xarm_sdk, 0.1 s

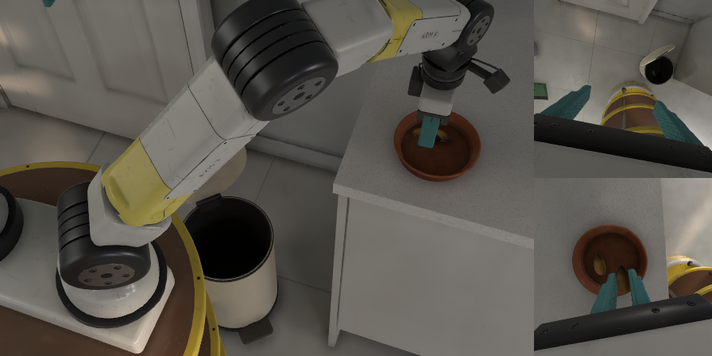R 477 -532 987, 0 0 -100, -100 -5 0, 21. L 467 210 1105, 0 0 -100, 0 -100 0, 110. Camera -260 -567 1936, 50 23 -84, 35 -94 -5
right.set_servo_cartesian([476.8, -532.0, 987.1, 179.9, 0.1, -86.9])
right.set_gripper_position(165)
left.set_servo_cartesian([467.5, 210.4, 1105.4, -179.9, 0.1, 0.0])
left.set_gripper_position(850)

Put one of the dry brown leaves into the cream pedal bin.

right.set_servo_cartesian([476.9, -501.5, 988.1, 180.0, 0.1, -86.9])
right.set_gripper_position(147)
left.set_servo_cartesian([467.5, 210.6, 1105.4, -179.9, 0.1, 0.0])
